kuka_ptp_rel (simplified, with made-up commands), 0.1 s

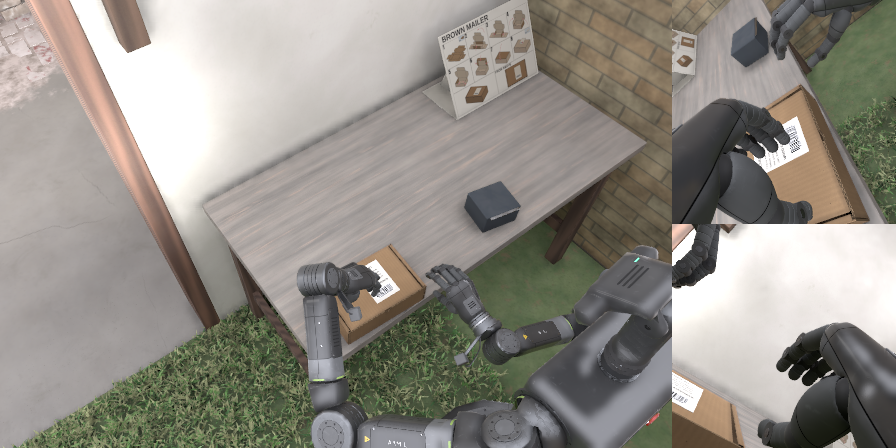R joints 19 15 -69 118 -73 -74 74, 425 6 926, 88 0 -47, 47 0 88, 50, tips 15 14 124, 21 79 125, 4 79 126, -13 80 121, -28 82 109. L joints 62 41 -37 89 94 -95 -49, 485 199 974, 1 0 -100, -3 100 0, 59, tips 15 -9 125, 21 -84 126, 4 -84 126, -12 -85 122, -28 -87 109. Torso joints 276. Base. Camera -1 580 2153, 49 -32 -81, -59 -81 -3

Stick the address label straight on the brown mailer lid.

END
